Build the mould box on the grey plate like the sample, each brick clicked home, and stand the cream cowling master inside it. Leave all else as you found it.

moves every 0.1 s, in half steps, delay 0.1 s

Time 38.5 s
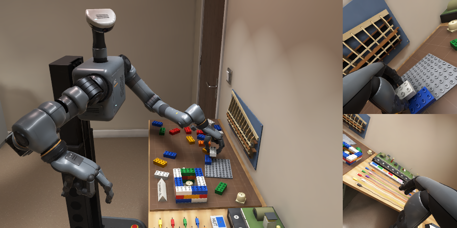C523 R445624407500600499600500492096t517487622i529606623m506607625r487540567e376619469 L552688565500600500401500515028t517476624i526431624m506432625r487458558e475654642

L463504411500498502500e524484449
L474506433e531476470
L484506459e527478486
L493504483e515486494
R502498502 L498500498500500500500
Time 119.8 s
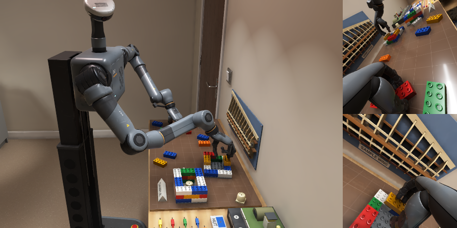C523 R563684556501600500600499494042t517518624i526575624m506576625r487540567e463642507 L505698646500600500434500575028t517475624i526431625m506431624r487459558e436594707

R496528501
R496532499
R492540499i500502501
R492548501 L504504501500500500500
Rm500501502 L504504501
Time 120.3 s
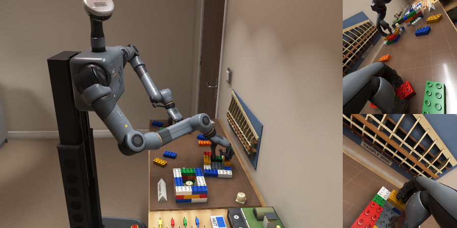C523 R562686557505600500600495494041t517518624i526575624m506576623r487540567e462642506 L505698647500600500434500575028t516475624i526431625m506431624r487459558e436594707

R494542499
Ri500503501m500501503
R494542499
R494536499500498512500 L506500501
R492504499500490512500i500504501m500502503 L506488499500496502500
R484472499500480512500 L510474489500492500500
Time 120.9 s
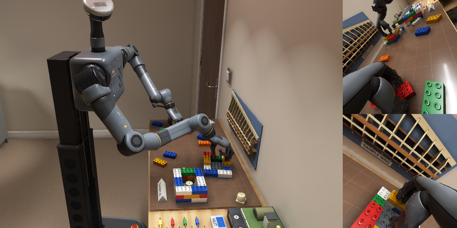C523 R562686557505600500600495496042t517518624i526576625m506577624r487540567e461643505 L505698647500600500433500575028t516475624i526431625m506431624r487459558e435594707

R455466503501466508500 L516464460500488500500
R422474504501452504500i500498499m500498499 L521458430500484500500
R396490504502444502500e445494424 L527460409500480500500
R388498505500442502500e441486422 L532468398500480500500
R388506507500442502500m500499499e441480426 L538478391500480500500
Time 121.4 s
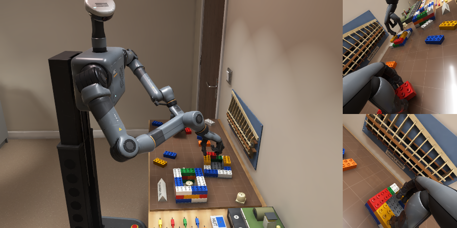C523 R543681557501600500594499535042t517518624i526576625m506577625r487540567e450641489 L511689631500600500423500564028t516475624i525431625m506431624r487459558e435610704

R391510509502442502500 L540484391500478500500
R387510508502442502500 L537488393500478500500
R383510508500446502500 L536488390500480498500
R386514506500460502500 L536490390500480498500
R388516507502474502500 L536492390500478500500e562562402
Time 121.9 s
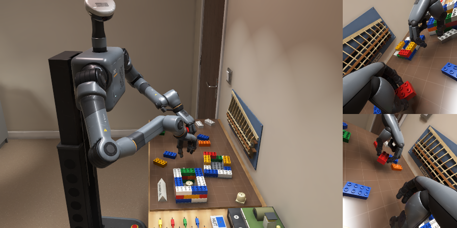C523 R513683559501600499565500576042t517517624i526576624m506576624r487540567e436634473 L522685601500600500412500547028t516475624i525431625m506431624r487459558e448638682

R396518508502486502500 L536494390500478500500e563548399
R410518508500494502500 L537494393500480500500
R432516505 L538496391498480500500
R457512503 L537498393498478498500
R479506503 L537500393500478498500
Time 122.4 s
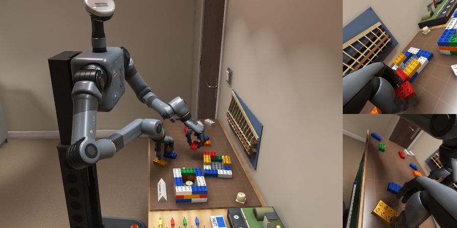C523 R489688560500600500558500582042t517517624i526576624m506576624r487540567e421633469 L533683572499600500404499529028t516475624i525431625m506431624r487459558e465647652

L537502393500480500500e548488388
L534504400498480500500e555470406
L530504412498482500500e546466414
R500500500 L522504437500486500500e525474429
L512502459498490498500
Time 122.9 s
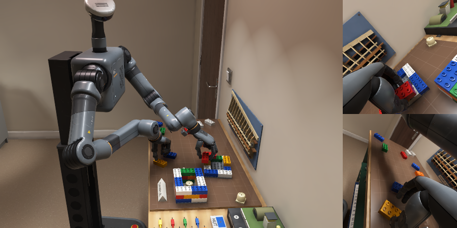C523 R488688560500600500558500582042t517517624i526576624m506576624r487540567e421633469 L542684547499600501401499512028t516475624i525431625m506431624r487459558e476642630

L507502483
hold
L502500502500500500500
Lt502493499r500499500
hold
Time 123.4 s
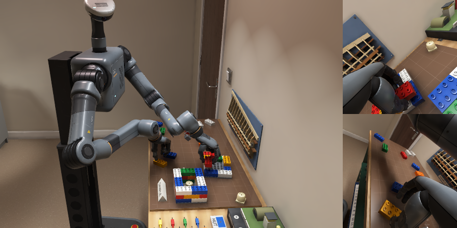C523 R487688560500600500558500582042t517517624i526576624m506576624r487540567e421633469 L544684541500600500400500507028t516475624i525431625m506431624r487459558e477640623

hold
hold
R498500500
hold
hold
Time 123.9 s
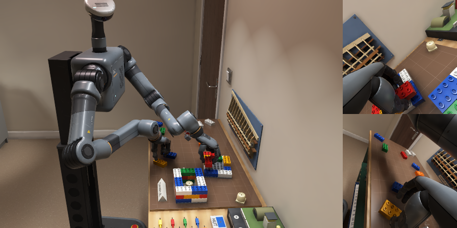C523 R487688560500600500558500582042t517517624i526576624m506576624r487540567e420633469 L544684541500600500400500507028t517475624i525431625m506431624r487458558e477640623

hold
R502510498 L499512496
R502520500500502500500 L497522493500502500500
R500526500 L497526495
R500530500 L500524500
R500526500 L502518502
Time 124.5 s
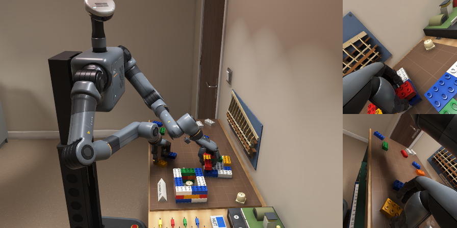C523 R488692560500600500558500581042t517517624i526576624m506576624r487540567e420634470 L544688541500600501400500508028t517475624i525431625m506431624r487458558e476640623

R500518500t500502500i500498500m500497500 L502512502
R500510500t500508500i499492500m500492500 L501508504
R500506500t500512500i499489500m500488500 L501506504
Rt500508500i499492500m500496500
R500504500t501502499i500500499m500499499r500500499 L497504504
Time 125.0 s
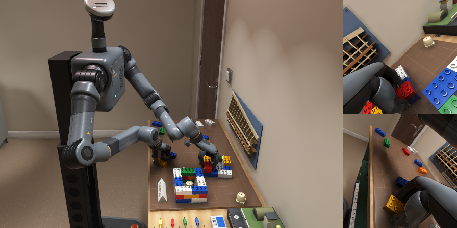C523 R488696560500600500558500581029t517523624i526570625m506569625r487540567e419635471 L544691541500600500400500508028t517475624i525431625m506431624r487458558e476641623

Rt501505498i500500499m500498498r500500497 L495504503
R500504500m500498499 Lt500495499i500503499m500502499
R498504502t501507499i500497500m500496500r500500497 L500504500t500499500i500501500m500501500
Rr500500497 Lt500501500i500499500m500499500
R498502502r500500497 L500502500t500502500
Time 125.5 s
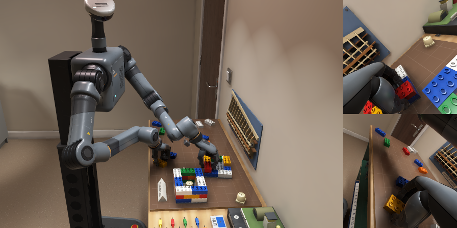C523 R488697560500600500558500581028t517524623i526569624m506569624r487540564e419635471 L543691541500600500400500508028t517475624i526431625m506431624r487458558e476641623

Rm500496499r500500497 L502498500t500502500i500498500m500498500
Rt501507499 L500486500t500503500i500498500m500498500
L500474500t500506500i501495500m500494500r500500501
Rm500497499r500501499 L500470502t500505500m500495500r500501505
L502472500m500497500r500502506
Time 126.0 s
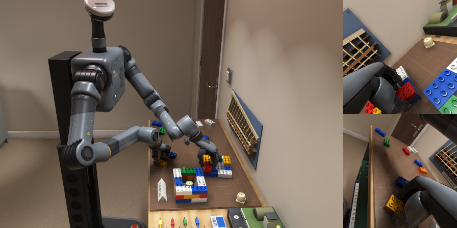C523 R488697560500600500558500581028t516524623i525569624m506568625r487540560e419635471 L544689541500600500400500508036t517479624i526427625m506427625r487458558e476641623

L516482499r500502506
Rr500501499 L531490499r500501504
L535498499
L531504499
L520512499r500500501
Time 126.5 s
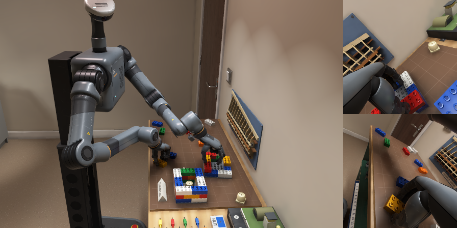C523 R488697560500600500558500581028t516524623i525569624m506568625r487542558e419635471 L549685541500600501400500508042t517483624i526424625m506424625r487460566e478638621

L508522499
L502526500500500500500e502498498
L498530502
L497540504
L499542504t501500500
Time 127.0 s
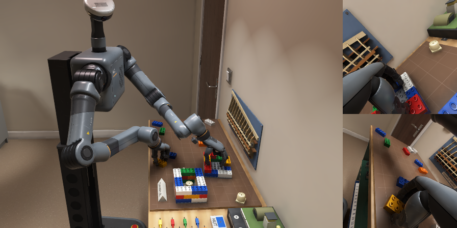C523 R487697560500600500558500581028t516524623i525569624m506568625r487542558e419635472 L551688541500600500400500508041t515482623i526424625m506424625r487460567e480636619

L499542506
L501542506t503501501
hold
Lt504502502
L501536508
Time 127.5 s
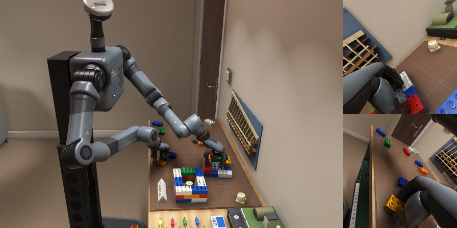C523 R487697560500600500558500581028t516524623i526569624m506568625r487542558e419635472 L551689540499600500400499509041t515481622i526424625m506424625r487460567e480636619

L500504510t505502502
L497474518503496496500
L491464545501494496500t502504501
R502498498 L481474580498492498500t499501500e493518582
R502486500 L477492608500492498500t498500499e486520603
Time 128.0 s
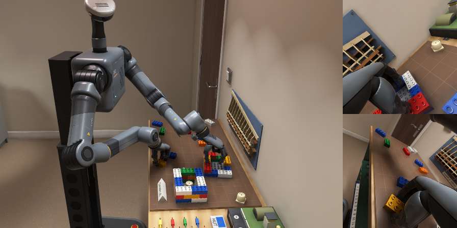C523 R487697560500600500558500581028t517524623i526569625m506568625r487542558e419636471 L550684545499600501400499506042t520483624i526424625m506424625r487460567e479639624

R510472500 L478500616500494498500t497499499e474520603
R536458490 L477502618500494500500e462518599
R564452478 L476502616502492502500e456512596
R586460467 L476504616502492502500
R601468463 L475506618500492500500
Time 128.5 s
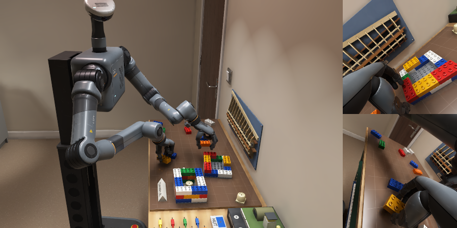C523 R494689558500600500558500581028t517524623i526569625m506568625r487542558e425632469 L543683575500600500400500499042t517483623i526424625m506424625r487460567e470644651

R605476462 L476506616500492500500
R606482460500498500500 L476506616502494500500e444484586
R606486460500490500500 L476508616502494500500e444476584
R608490460500482498500 L476510614500492502500e439470577
R608494460500468500500 L476510614500492502500e436464573
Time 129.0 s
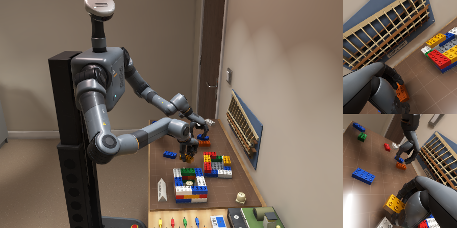C523 R523683548500600500555501583028t517524623i526569625m506568625r487542558e444625468 L536685607500600500400500493042t517483623i526424625m506424625r487460567e454641675

R605498462500454500500 L478510616500492500500e436458569
R599500465502448500500t499506499m500496499 L478512616500492500500
R588502469502450500500 L476512614500492500500
R562502477500462498500 L477514604502492500500
R539504484500474498500 L479514592502494500500
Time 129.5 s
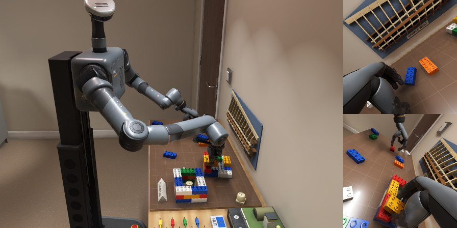C523 R553682538500600500515500599028t516524623i526569625m506569625r487542558e472618484 L528688641500600500401500485042t517483623i526424625m506424625r487460567e433627695

R518504489500486500500 L485510569500496500500
L489506543500496500500
L495504519e494486509
L499502506e501492504
R500500500
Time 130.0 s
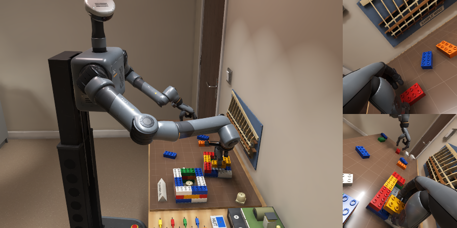C523 R556682536500600500506500600028t516524623i526569625m506569625r487542558e475617487 L525690654500600500402500481042t517483623i526424625m506424625r487460567e428621699

hold
hold
hold
R502510500498502500500 L498508500
R506520501 L498518500
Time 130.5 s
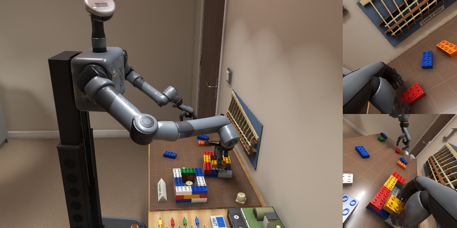C523 R556682537500600500506500600028t516524623i526569625m506569625r487542558e475617487 L525690654500600500402500481042t517483623i526424625m506424625r487460567e428621699

R504526501 L500528500
R502524500 L502530500
R498520502 L500526502
R496512499500502498500 L500518498t500497500i500504500m500503500
R496508501 L500512498t500492500i499509500m500508500
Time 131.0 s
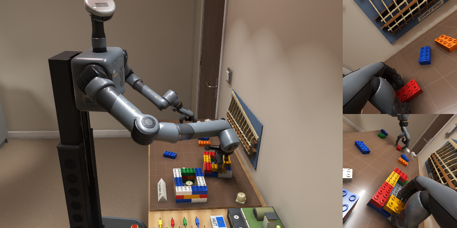C523 R557689537500600499507501600028t516524623i526569625m506569625r487542558e476619490 L525697654500600500402500481042t517482623i526424625m506424625r487460567e427625696

R496504501 L500504500t500488500i499512500m500512500
R496502499 L500502500t500490500i499506500m500507500
R499502496 L500502500t500501500m500501500
R499502494 L500504502t501496499i500503499m500501499r500500499
Rt501505500i500498500m500496499 L500506502t501493498i500505498m500502498r500500497
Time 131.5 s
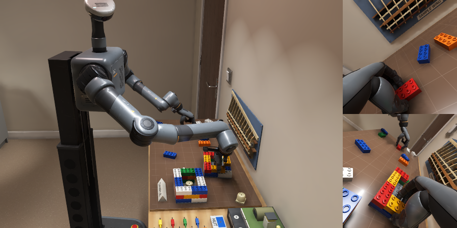C523 R556689537501600500508500600028t516524623i526569625m506569625r487542558e475620489 L525698654500600500402500481028t516477624i525432625m506432625r487460567e427626696

R500504498t500502500i500499500m500499500 Li500504499
R500504500t500499500i500501500m500501500 L498502502t501492498i500505499m500503499r500500497
R500500502t500498500i500501500m500501500 Lr500500497
R500496502t500498500i500502500m500502500 L500502502r500500497
R500484500t500498500i500503500m500503500 Lt500493499r500500497
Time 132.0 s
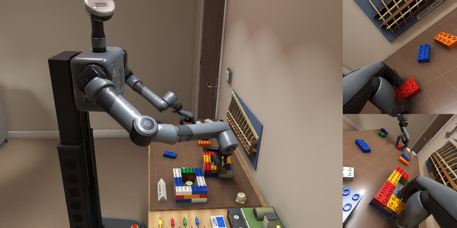C523 R556690537501600500508500600031t516523624i526570625m506570625r487542558e475620489 L525698654500600500402500481027t517476623i525433625m506432624r487460562e427626696

R500472500t500495500i501505500m500506500r500500501
R502470500t501495500r500499504
R501474506i500503500r500499505 Lr500499498
R503482519r500499505 L500502502
R505492529r500499504
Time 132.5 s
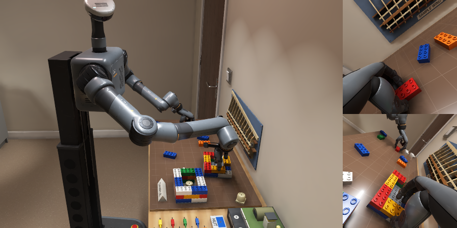C523 R556683537501600500508500600042t516518624i526575625m506576625r487541562e475618487 L525698654500600500402500481027t517477623i525433625m506432624r487459559e427626696

R505500535r500500503
R505504533r500500502
R505512521
R502522511r500500501
R500528502
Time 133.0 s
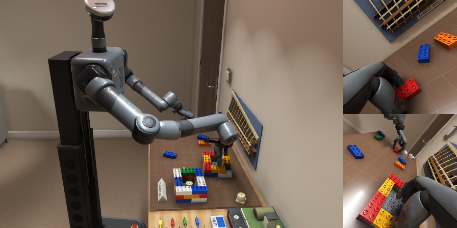C523 R557685544501600499508500600042t517517624i526576625m506576625r487540566e477619492 L525698654500600500402500481027t517477623i525433625m506432624r487459558e427626696

R498530498
R496538497
R497542493
R497542491
Rt500502501
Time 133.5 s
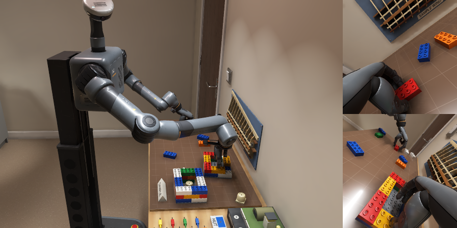C523 R557687545502600498508502600043t517516623i526576625m506576625r487540567e478620493 L524698655500600500402500481028t516477623i525433625m506432624r487459558e427626696

R499542494
Rt500502501
hold
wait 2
Rt499503501 L509504495
L513504496
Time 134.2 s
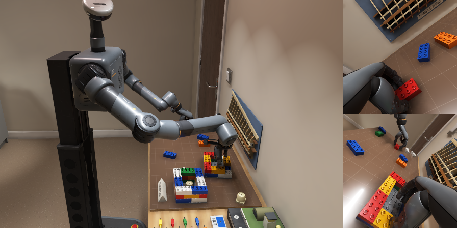C523 R558687545502600496508503600043t517517623i526576625m506576625r487540567e478620494 L524698655500600500402500481028t516477623i525433625m506432624r487459558e427626696

L515506494
hold
R497542493t499503501
hold
Lt503492499r500499500
R497528493 L509500497
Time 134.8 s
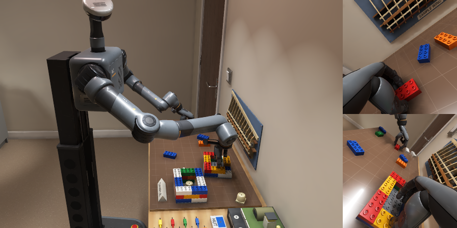C523 R557686545502600496508503600043t517517624i526576625m506576625r487540567e478620494 L525698654500600500402500481028t515477624i525434625m506433624r487459558e428627696

R495492493508498503500 L509486493500502502500
R484464499 L513470480
R456452511506498501500t501501500e466488446 L520460449500504500500
R420462520t501499500 L525460421500506498500
R399478526502498500500t501498499 L530466399500506498500e567538462
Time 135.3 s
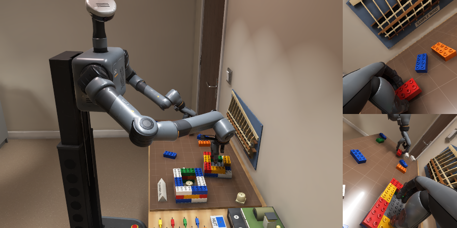C523 R548679547500600499507501600040t516520624i526576625m506576625r487540567e471618483 L530691644500600500401500484028t517477624i525433625m506433624r487458558e434629694

R392490528502496500500 L538474389500506500500
R394496528 L544482386500506500500
R394500528 L545486384500506500500
R392502529500496502500 L542488385500506500500
R394502530 L540488385500508500500e575520421
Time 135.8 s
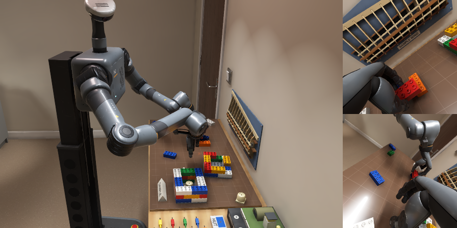C523 R521677553501600499505501600042t517518623i526576625m506576625r487540567e458619472 L541686616500600500401500489028t517477624i525433625m506433624r487458558e451638681

R402504529502496500500 L540490387500508500500e574510419
R420508522 L540492387500506500500t500492498m500502500e566506413
R443510515 L541496383498506500500e563502409
R466506509 L542496385498506500500e559494406
R485502504 L542498385500506500500e554486403
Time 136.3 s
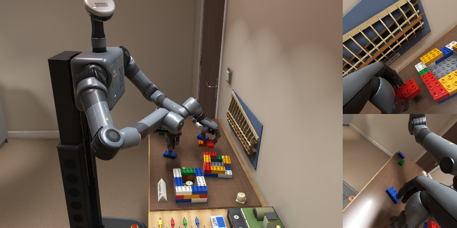C523 R499679559501600500503500600042t517518623i526576625m506576625r487540567e446620466 L552684585499600500400499496028t516477623i525433625m506432625r487458558e471641658

L542498385500506498500e548478398
L542500387498506498500e541472397
L540500389498506500500e535464396
L537502396498506500500e527458395
L532504414498504498500e517458405
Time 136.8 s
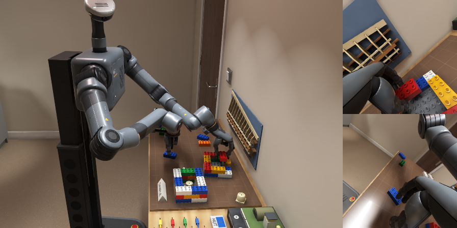C523 R498679559500600500503500600042t517518623i526576625m506576625r487540567e445620466 L564684554499600501400499502028t516477623i525433625m506432625r487458558e484634629

L524504439498504498500
L514504466
L506502489
hold
L502500502
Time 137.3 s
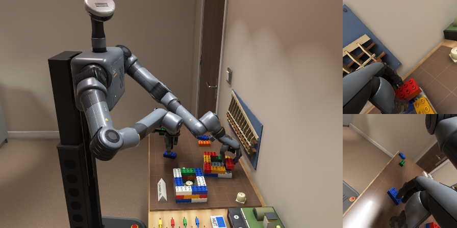C523 R498679559500600500503500600042t517518623i526576625m506576625r487540567e445620466 L569685542500600501400500504028t516477623i525433625m506432625r487458558e487626613

hold
hold
hold
hold
L496500501
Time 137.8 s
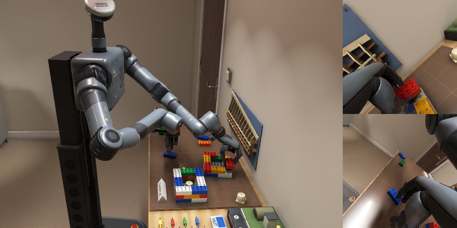C523 R498679559500600500503500600042t517518623i526576625m506576625r487540567e446620466 L569685542500600500400500504028t516477623i525433625m506432625r487458558e487626613

L493500503
hold
L498498502
hold
L500500500
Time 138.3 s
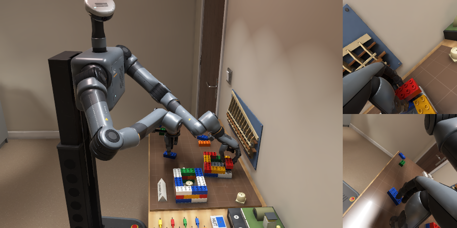C523 R498679559500600500503500600042t517518623i526576625m506576625r487540567e446620466 L568685543500600500400500504028t516477623i525433625m506432625r487458558e486627614

hold
L502506498500502500500
L505516497500504498500
L502524498
L500526500500502498500e501498496
L500522502e504496501
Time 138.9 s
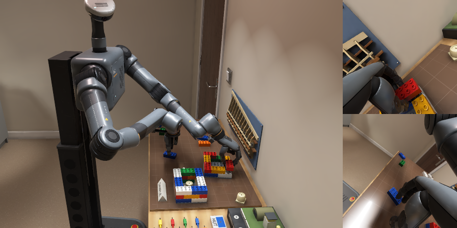C523 R498679559500600500503500600042t517518623i526576625m506576625r487540567e446620466 L569688542501600500400501506028t516477623i525433625m506432625r487458558e486627613

L499514504e505498505
L497510506e503502507
R500500500 L495506505
hold
L497504504t502493499m500503499
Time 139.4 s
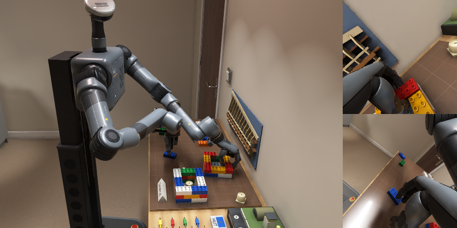C523 R498679559500600500503500600042t517518623i526576625m506576625r487540567e445620466 L568691543501600500400501506027t516477623i525433625m506432625r487458558e487627614

L500506502t501497500i500502500m500501500
L500506500t500501500i500500499m500499500
Li500499500
L500500500t500502500i500498500m500498500
R500500500 L500488500t500502500i500498500m500497500
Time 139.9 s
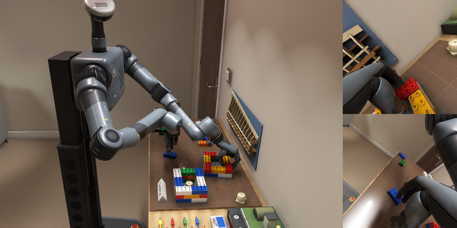C523 R498679559500600500503500600042t517518623i526576625m506576625r487540567e445620466 L568692543501600500400501506030t517478623i525432625m506431625r487458558e486627614

L500476500t500504500i500496500m500496500
L500470500t500505500i501493500m500494500r500501504
L498470500t500503500r500501505
L488480498500510500500t500501500r500501506
L474492496500522500500r500501505
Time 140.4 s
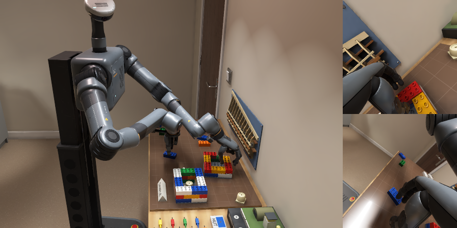C523 R498679559500600500503500600042t517518623i526576625m506576625r487540567e445620466 L568686543501600500400501506041t516483623i526425625m506425625r487459561e488627616

L466498497500528500500
L466502497500530500500
L476510496500522500500
L488520498500512500500
L496526499
